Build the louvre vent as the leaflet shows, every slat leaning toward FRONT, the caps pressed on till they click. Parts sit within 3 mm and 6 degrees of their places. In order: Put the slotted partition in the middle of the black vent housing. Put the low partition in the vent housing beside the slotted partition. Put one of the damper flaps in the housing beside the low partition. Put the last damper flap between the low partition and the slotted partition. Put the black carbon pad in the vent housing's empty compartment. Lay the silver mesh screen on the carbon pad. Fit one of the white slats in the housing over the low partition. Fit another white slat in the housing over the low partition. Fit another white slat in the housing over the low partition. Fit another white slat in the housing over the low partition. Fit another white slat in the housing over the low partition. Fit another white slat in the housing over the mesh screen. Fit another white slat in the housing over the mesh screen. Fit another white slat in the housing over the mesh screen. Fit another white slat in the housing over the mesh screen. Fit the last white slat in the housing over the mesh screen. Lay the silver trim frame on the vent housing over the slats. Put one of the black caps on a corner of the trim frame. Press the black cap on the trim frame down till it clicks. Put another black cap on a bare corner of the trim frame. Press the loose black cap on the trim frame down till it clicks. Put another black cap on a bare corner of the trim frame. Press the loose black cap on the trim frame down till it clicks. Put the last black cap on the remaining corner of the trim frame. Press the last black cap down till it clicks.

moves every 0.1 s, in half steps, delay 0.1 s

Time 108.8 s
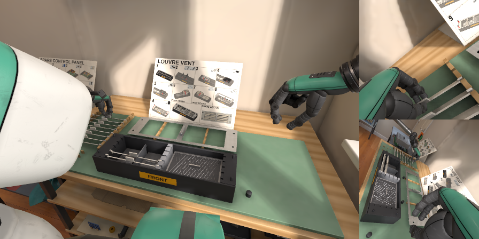C532 R559558343486598512425481564015t515532624i523561625m506562625r490541566l479539560e575558253 L413613443501600509471509405000t515461625i524445625m506446625r490460566l479461559e362559343

L500444498i499507498m499508497r500500497l501499497
L503428492r500500497e497468496
L512416482r500500497l500500498e492462489
L527426462r500500497l500500498e486462486
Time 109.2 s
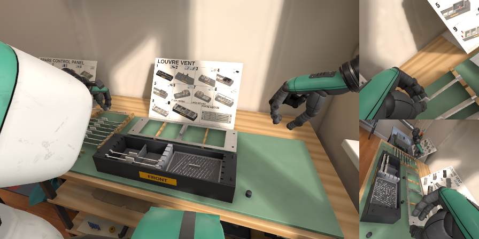C532 R559558343486598512425481564015t515532624i523561625m506562625r490541566l479539560e575558253 L414602443501600510471510405000t515460624i524445625m506446626r490460562l479460556e362554342

L543452435
L555478419i498507497r500499497l500499498
L558494413
L560500410
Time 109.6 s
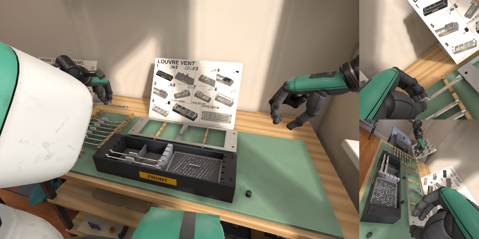C532 R559558343486598512425481564015t515532624i523561625m506562625r490541566l479539560e575559253 L422590430501599510471510405000t515460624i524445625m506446626r490460559l479460553e357548339

L560502410r500499499l500499498
L560502412500500500500e495484493
L562502412
L562502410r499499499
